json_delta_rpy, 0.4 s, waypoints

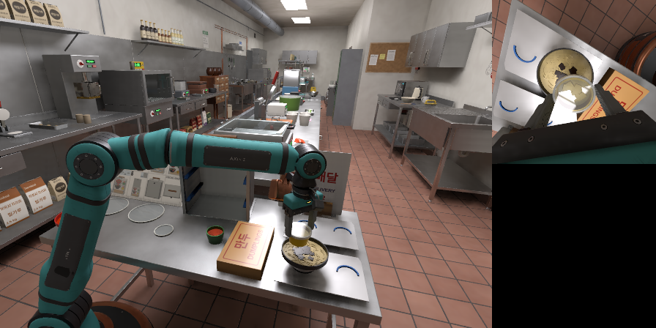R 165 -772 167, 1 1 -100, -50 87 0, 75. Base. Camera -495 -644 634, 93 6 -36, 6 -100 1

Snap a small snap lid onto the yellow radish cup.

{"arm": {"position": {"x": -23.3, "y": -132.0, "z": -19.4}, "rotation": {"roll": -0.3, "pitch": 0.1, "yaw": 0.0}, "grip": 0.60}}
